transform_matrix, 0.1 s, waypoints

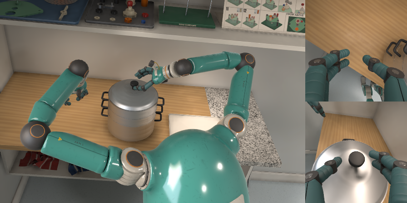R 487 -10 284, 61 56 -56, 77 -59 25, 58, tips 0 -38 146, 12 33 146, -12 40 147. L 527 280 238, 42 0 -91, -1 -100 0, 26, tips 0 22 146, 12 -21 147, -12 -21 147. Base. Camera -539 596 1097, 65 -45 -61, -50 -86 10
right matrix: 0.189 0.768 0.612 0.487 0.577 -0.591 0.564 -0.010 0.795 0.246 -0.555 0.284; gripper: 0.058; thumb: 0.000 -0.038 0.146; index: 0.012 0.033 0.146; middle: -0.012 0.040 0.147
left matrix: 0.908 -0.006 0.419 0.527 -0.004 -1.000 -0.005 0.280 0.419 0.003 -0.908 0.238; gripper: 0.026; thumb: 0.000 0.022 0.146; index: 0.012 -0.021 0.147; middle: -0.012 -0.021 0.147
base: 0.000 0.000 0.000

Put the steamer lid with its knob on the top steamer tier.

right matrix: 0.190 0.769 0.610 0.467 0.576 -0.591 0.565 -0.047 0.795 0.244 -0.555 0.292; gripper: 0.063; thumb: 0.000 -0.040 0.146; index: 0.012 0.039 0.146; middle: -0.012 0.040 0.146
left matrix: 0.909 -0.006 0.417 0.527 -0.008 -1.000 0.003 0.280 0.417 -0.006 -0.909 0.238; middle: -0.012 -0.022 0.147
